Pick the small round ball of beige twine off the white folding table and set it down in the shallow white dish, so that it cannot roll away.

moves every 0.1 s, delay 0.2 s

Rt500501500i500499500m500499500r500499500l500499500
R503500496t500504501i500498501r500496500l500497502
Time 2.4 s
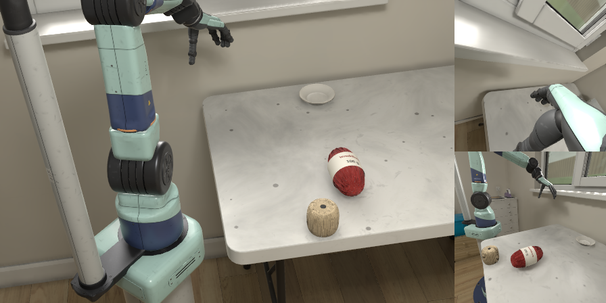C538 R470721637500600500561500579096t515488623i521606624m504606625r487607622l472604602e439630527

R507501489500499500500t500517504i500491503m500493501
R513502477500497500500t500502501i500498501m500496500
R519504467500495500500
R525506455501493500500
R531507447501491500500
R535508439501490500500
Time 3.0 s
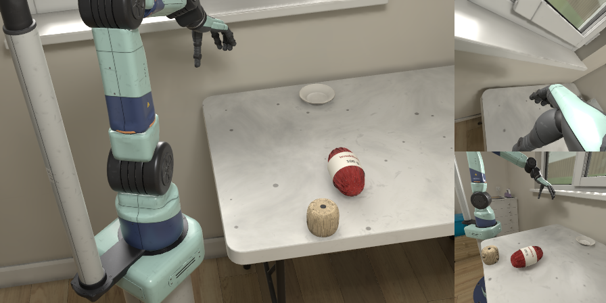C538 R473722632500600500559500580092t515494625i521601626m504601625r488603622l472601604e438630523

R537509436501488500500
R538510434501487499500
R538510434501486499500
R538511434501486499500
R538512434501485499500e503504476
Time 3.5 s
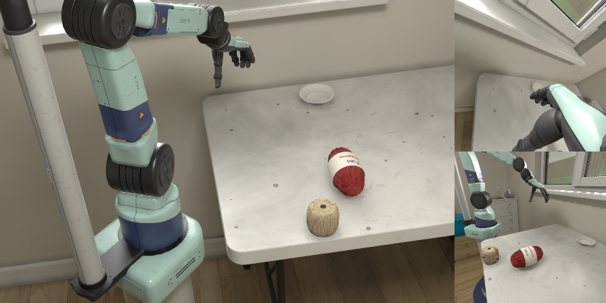C538 R486725610500600501548499588095t515492624i521602625m504602625r487603622l472601604e434631509

R538513434501485499500e507503483
R538514435501484499500e509501491
R538516435501484499500e511499504
R538518434500484500500e512495528
R534517440500486500500e510492564
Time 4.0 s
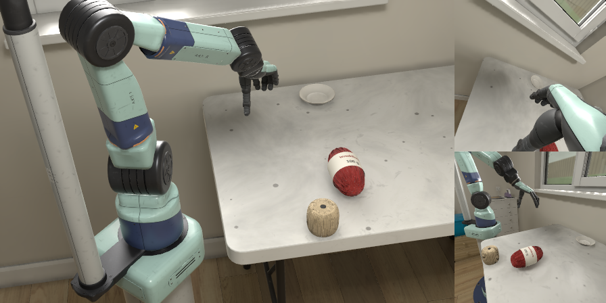C538 R502729585500600503531497595095t515492624i521602625m504602625r487603622l472601604e434632500

R529514450500489499500e508493601
R524510460501491498500e512500614
R522509466501493498500
R523511465501492499500
R525517459500492500500
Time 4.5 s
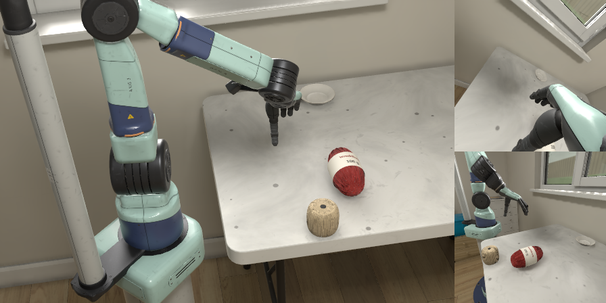C538 R514735564499600504514496599095t515492624i521602625m504602625r487603622l472601604e437630524

R528521453500491500500
R530527447501490500500e581530540
R532531445501490500500e587534527
R530533447501492500500e583535515
R527533453500494500500e573534504
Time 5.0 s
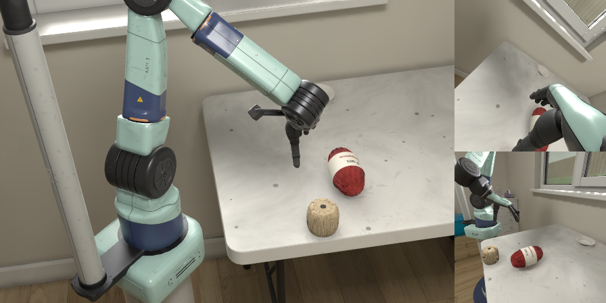C538 R524741549500600505502495600095t515492624i521602625m504602625r487603622l472601604e456637551

R521531462
R517528470500498500500
R512522479
R508517486
R504510492
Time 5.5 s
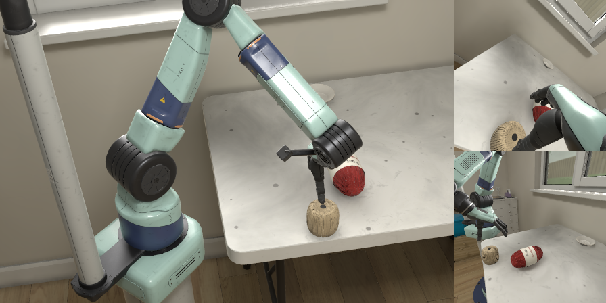C538 R535753532500600505494495600095t515492624i521602625m504602625r487603622l472601604e483649555

hold
hold
hold
R500502500
R501508499
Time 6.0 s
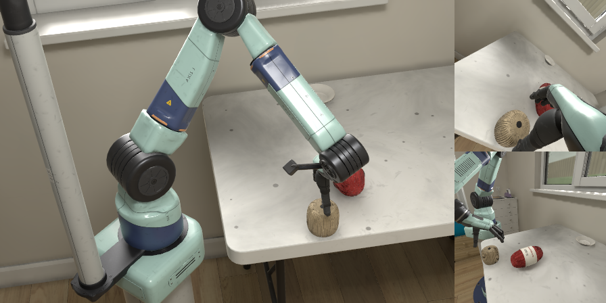C538 R537758528500600506494494600095t515492624i521602625m504602625r487603622l472601604e489652553

R501517498
R502527497e519516502
R501534497e523520503
R501534498
R500531498
R500524499
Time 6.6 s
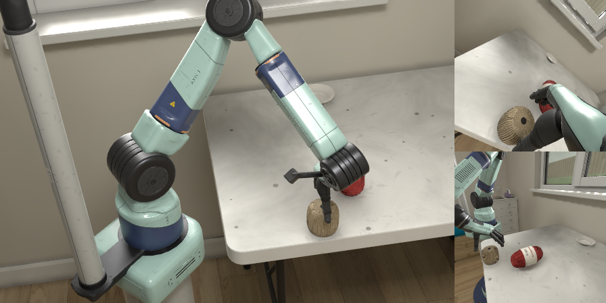C538 R537764528500600505494495600095t515492624i521602625m504602625r487603622l472601604e494656554

R500517499
hold
hold
R500502500
hold
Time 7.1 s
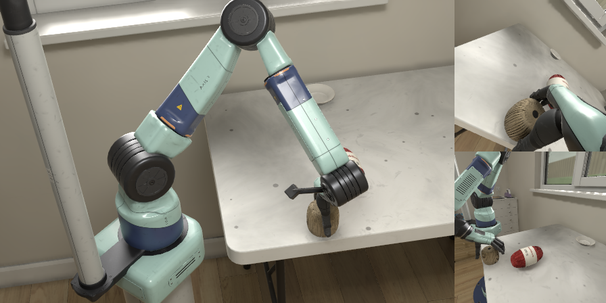C538 R537773527500600505494495600095t515492624i521602625m504602625r487603622l472601604e500661554

hold
R500500500
Rt500505500i500497500m500494500r500494500l500496502
Rt500511500i500490500m500488500r500488500l501491504
Ri500489500m500488500r500488500l501491504
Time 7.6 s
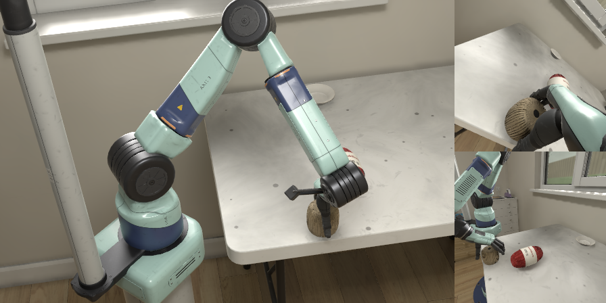C538 R537774527500600505494495600094t515492624i521602626m504601625r487602622l472601604e500661554

Ri500490500m500488500r500488500l500492503
Rt500506499i500490500m500495500r500495500l500491502
Rt500509500i500491500m500495500r500495500l500494501
Rt500504500i500502500m500499500
Rt501510500i500499500m500498499
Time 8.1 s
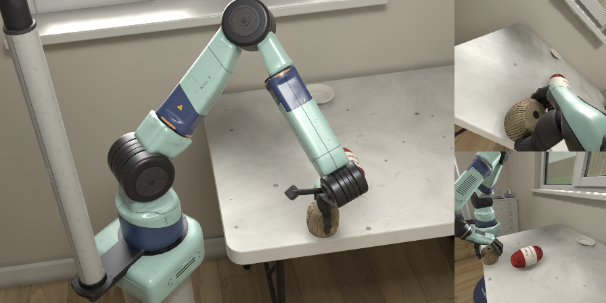C538 R537774527500600505494495600068t515504624i521587626m504586625r488586622l473586610e500661554

Rt501517500i500494500m500496499
Ri500492500
Rt500517499i499490499m500492499r500498500l500498500
Ri499490500
hold
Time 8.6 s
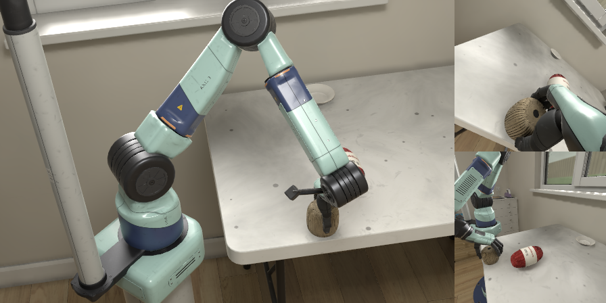C538 R537774527500600505494495600066t515506625i521588626m504587625r488583622l473585610e500661554

hold
R500493500
R500486500
R500474501e484486502
R500465503e478481503
R501457507e472478504
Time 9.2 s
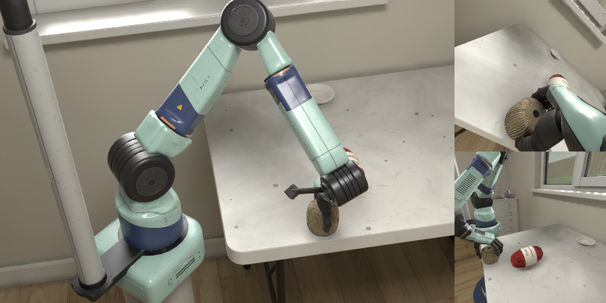C538 R537772527500600505494495600066t515506625i521588626m504586625r488582622l473583610e499661554

R501455510
R502459513
R502467514
R501479511
hold
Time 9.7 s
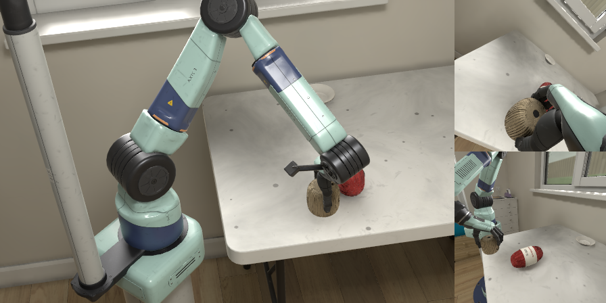C538 R538758530500600505494495600066t515506625i521588626m504586625r488582622l473583610e489653554

R500496503
hold
hold
R501496508
R502492517
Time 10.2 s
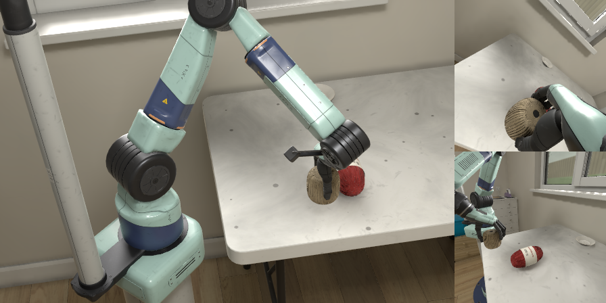C538 R538752533500600505494495600066t515506625i521588626m504586625r488582622l472583610e484650554

R504487530e482494510
R505485540e477492513
R506484553e472492516
R507484563e470492516
R508487571e471495518
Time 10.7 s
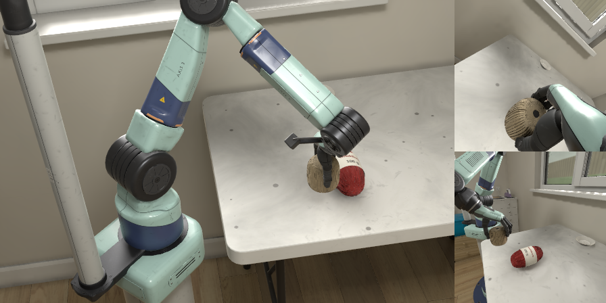C538 R539749541500600505494495600066t515506625i521588626m504586625r488582622l472583610e480648557

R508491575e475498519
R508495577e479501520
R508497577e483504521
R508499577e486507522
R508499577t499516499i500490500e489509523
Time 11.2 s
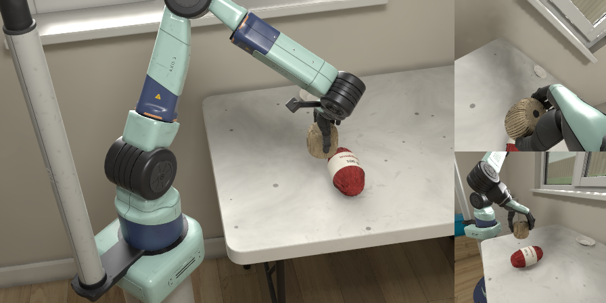C538 R541745568499600505494495600066t515506625i521588626m504586625r488582622l472583610e470646563

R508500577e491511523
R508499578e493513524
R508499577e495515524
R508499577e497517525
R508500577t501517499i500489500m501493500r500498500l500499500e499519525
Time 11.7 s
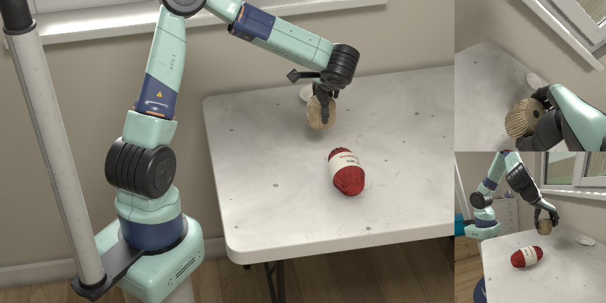C538 R544745598499600505494495600066t514506624i521588626m504586625r488582622l472583610e466650572

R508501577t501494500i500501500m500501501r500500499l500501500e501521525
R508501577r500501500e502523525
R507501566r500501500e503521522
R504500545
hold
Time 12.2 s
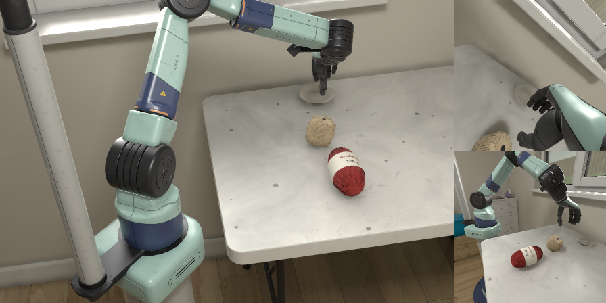C538 R546745627499600505494495600052t515514624i521581626m504581625r488582621l472584610e465657582

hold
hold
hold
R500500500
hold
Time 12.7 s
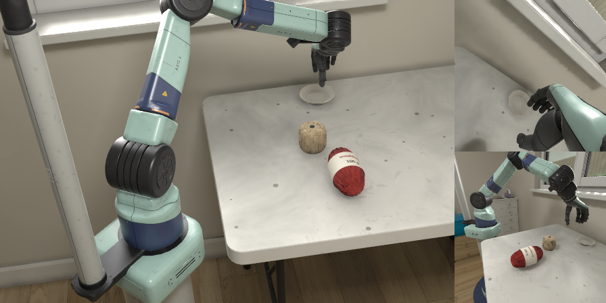C538 R546745636500600505494495600054t515512624i521581626m504581625r488582621l472584610e465661585

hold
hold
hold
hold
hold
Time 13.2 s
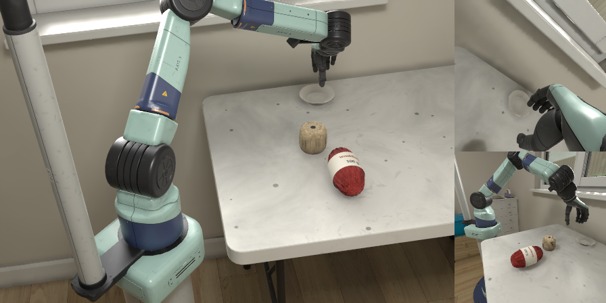C538 R546745636500600505494495600054t515512624i521581626m504581625r488582621l472584610e465661585

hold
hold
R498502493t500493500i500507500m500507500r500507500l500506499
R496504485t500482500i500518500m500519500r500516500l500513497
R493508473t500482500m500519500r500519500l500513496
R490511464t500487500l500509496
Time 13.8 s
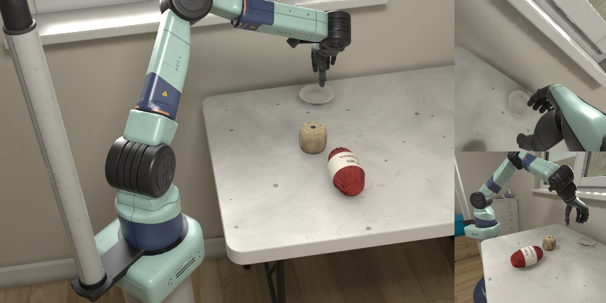C538 R546745636500600505494495600057t515511624i521583626m504583625r488584622l472586609e465661585

R488513457i500505500l500506497e496488489
R487514453
R487515451
R487517452
R489524457
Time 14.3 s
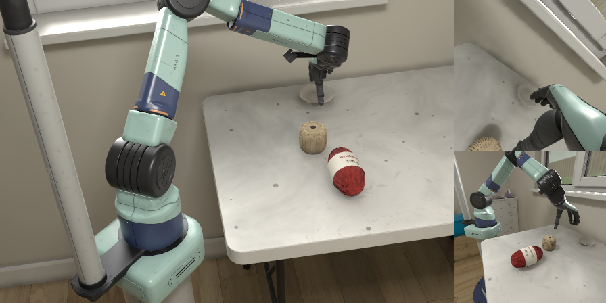C538 R543749623500600506494494600095t515492624i521602625m504602625r488602622l472600605e464657581

R491532466e509504500
R494541478
R497545488
R499543495
R500538498
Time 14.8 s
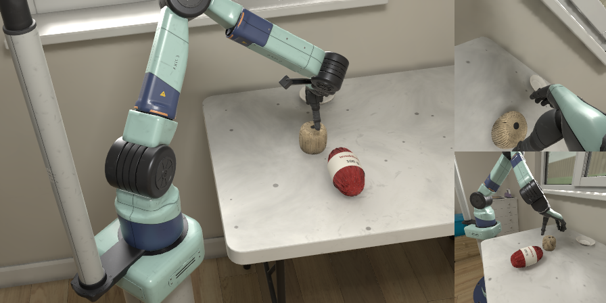C538 R540758607500600506494494600095t515491624i521602625m504602625r488602622l472601604e466656579

R500529499
R500521500
R499512500
hold
hold
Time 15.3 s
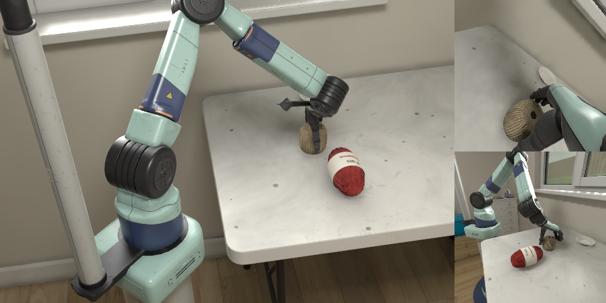C538 R539772606500600505494495600095t515491624i521602625m504602625r488602622l472601604e472662582

hold
hold
Rt500513500i500487500m500488500r500488500l500490505
hold
Rt500511500i500490500m500488500r500488500l500489503
Rt500510500i500491500m500489500r500489500l500494501
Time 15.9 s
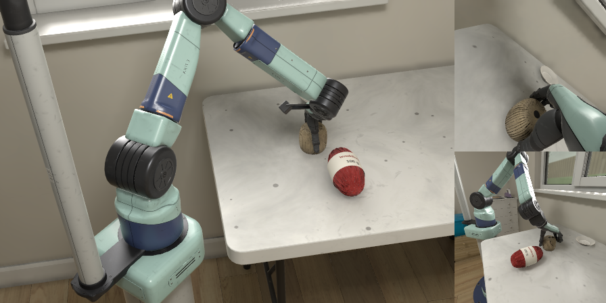C538 R539774606500600505494495600088t515495625i521598626m504598625r488599622l472598606e473662583

Rt500504500i500497500m500499500r500494500l500498500
Rt501511500i500495500m500500499
Rt501518499i500493500m500499499l499503498
Ri500491500m500496500
Rt501517499i499488500m500493500r500498500l499501498
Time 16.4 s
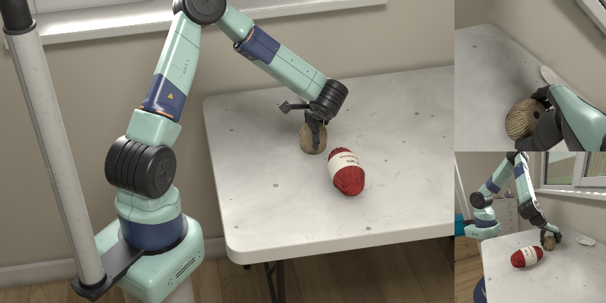C538 R539774606500600505494495600068t515505624i521588626m504588625r488584622l474583611e473662583

Ri499487500
Rt501517499
hold
hold
R500495500e497500502
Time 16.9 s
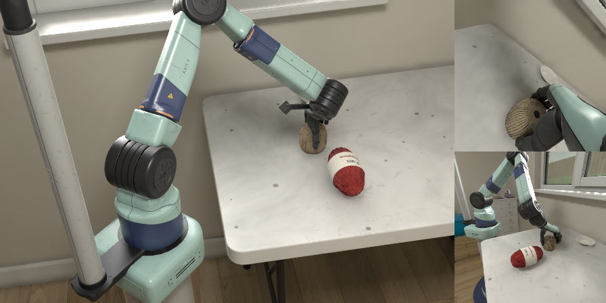C538 R539774606500600505494495600066t515507624i521589626m503588625r488582622l473583609e473662583

R500490500
R501481502
R501474504
R501469507
R502468510
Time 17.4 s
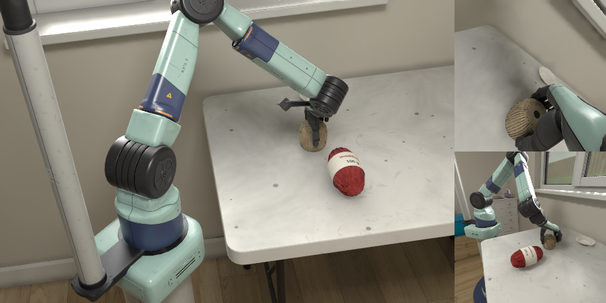C538 R539770606500600505494495600066t515507624i521588626m503588625r488582622l473584609e471662583

R502471513
R503478514
R502486511
R501493507t500517499
hold
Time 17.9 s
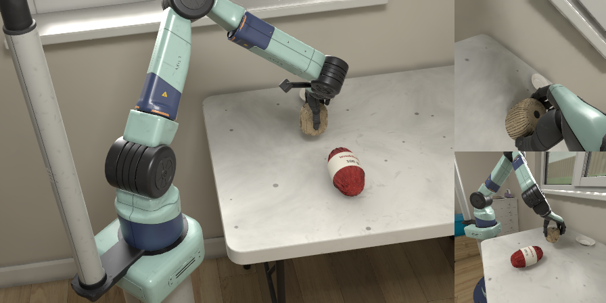C538 R540760610500600505494495600066t515507624i521588626m503588625r488582622l473584609e467657580

hold
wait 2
R502498507e498503505
R503496515
R505494527
R507493537
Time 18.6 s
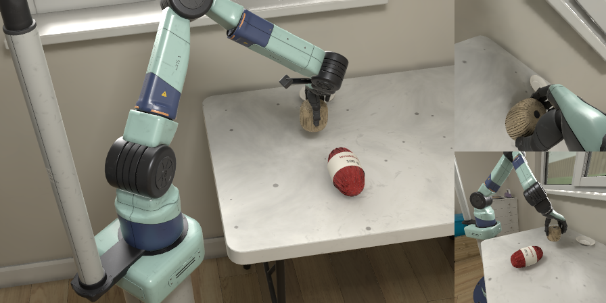C538 R540758612500600505494495600066t515507624i521588626m503588625r488582622l473584609e466656580

R509492549
R510492557e500517518
R511494563
R511496566
R512501567
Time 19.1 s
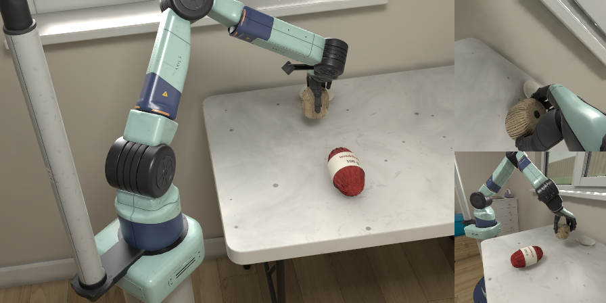C538 R543756626500600505494495600066t515507624i521588626m503588625r488582622l473584609e466660584

R512506566e510532522
R511513560
R509518553
R507521542
R506521532
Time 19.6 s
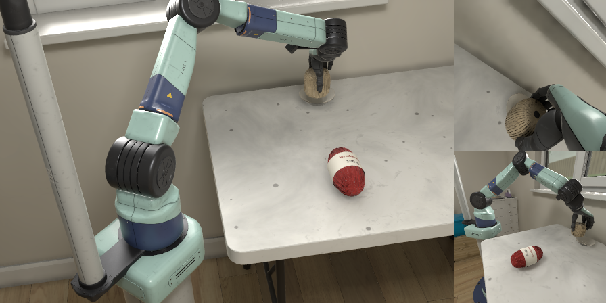C538 R547757651499600505494495600066t515507624i521588626m503588625r488582622l473584609e469671592

R504518522
R503514515
R502509509
hold
Rt499517499m502494500
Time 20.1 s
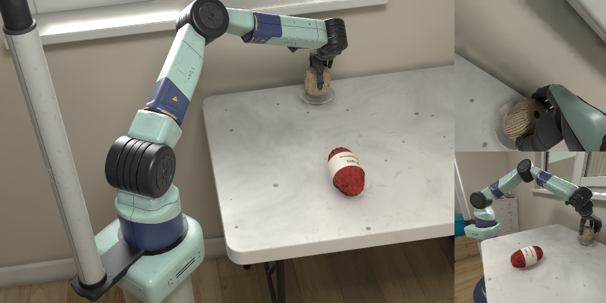C538 R548764663500600505494495600066t515507624i521588626m503588625r488582622l473584609e473681597

hold
hold
R500504500
R500508499
R500512499t502518499m500493499
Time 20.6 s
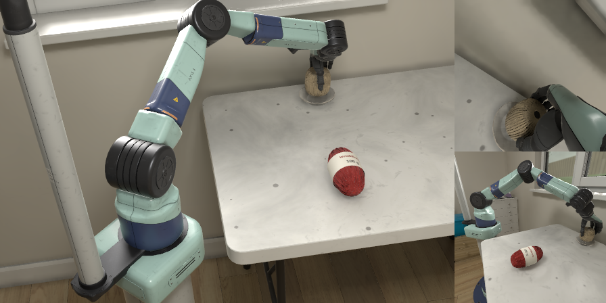C538 R549765665500600505494495600066t513507624i521588626m505588626r488582622l473584609e473682597

R500514499
R500513500e501508504
R500512500
R500510500
hold
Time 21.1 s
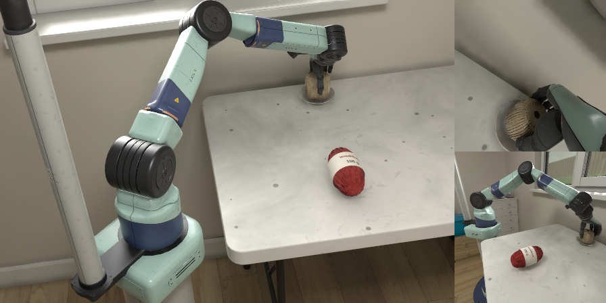C538 R549769664500600506494494600066t514507624i521588626m504588626r488582622l473584609e474683598

R500503500
hold
hold
R500502500t501509500i499494500m500497500
Rt500501500i500500501m500500501
Rt500498500i500502500m500502500r500502500l500502500
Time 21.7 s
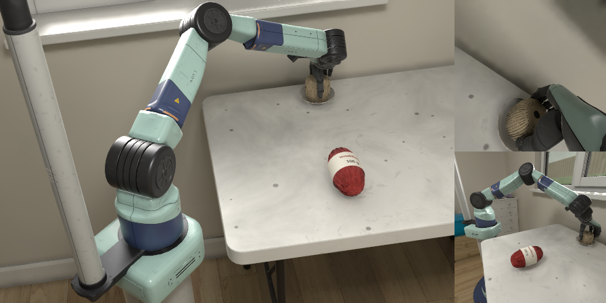C538 R549772664500600505494495600066t514507624i521588626m504588626r488582622l473584609e474685599

Rt500496500i500504500m500504500r500505500l500504500
Rt500492500i500507499m500507499r500513500l500512498
Rl500511497
Rt500497500i500501500m500503500l500506498
hold
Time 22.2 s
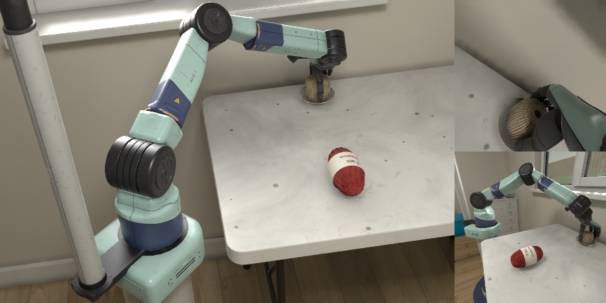C538 R549772664500600505494495600079t514500624i521595625m504594625r488592622l472594608e474685599

R500497500t501501500
R500491500
R500482499t500493500i500507500m500506500r500507500l500505497
R499472499t500493500
R497461497
R495450494e486475492
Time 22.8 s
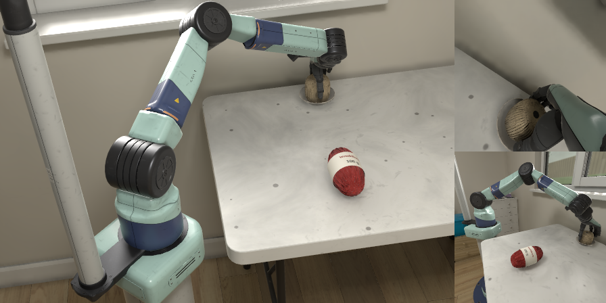C538 R549770664500600505494495600085t515497625i521597626m504597626r488597622l472597606e474684598

R492445490
R490447487
R488456485
R488466485
R490477487
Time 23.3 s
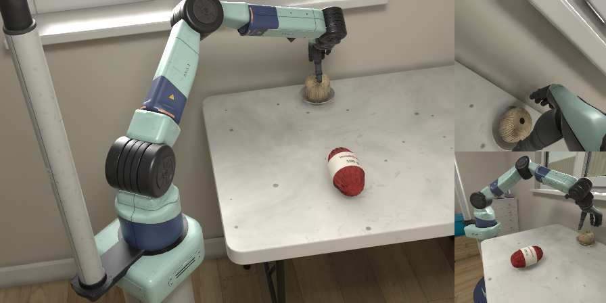C538 R547753662500600506494494600094t515492624i521602626m504601626r488602622l473598606e469675595

R493487492
hold
hold
hold
hold
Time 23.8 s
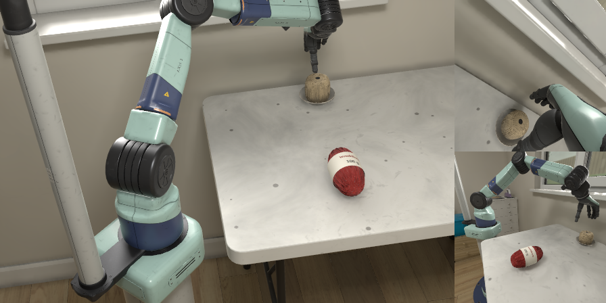C538 R543743658500600506494494600094t515492624i521602626m504601626r488602622l473598606e465667591

hold
hold
hold
hold
hold
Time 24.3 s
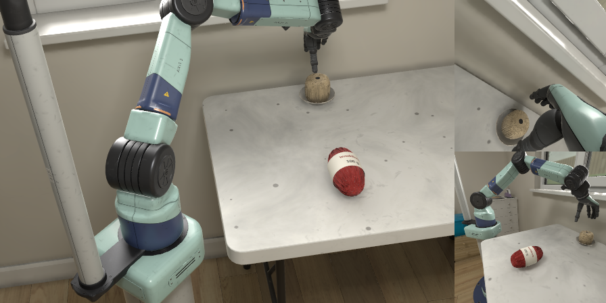C538 R543743657500600505494495600094t515492624i521602626m504601626r488602622l473598606e465667591

hold
hold
hold
hold
hold
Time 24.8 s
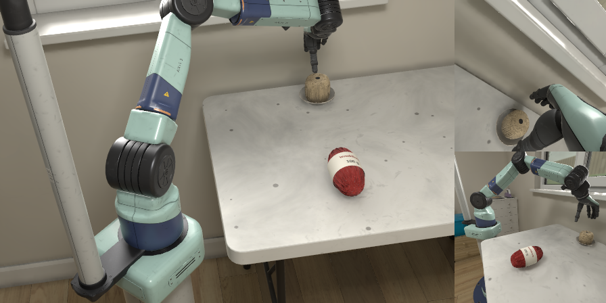C538 R543743657500600505494495600094t515492624i521602626m504601626r488602622l473598606e465667591

done
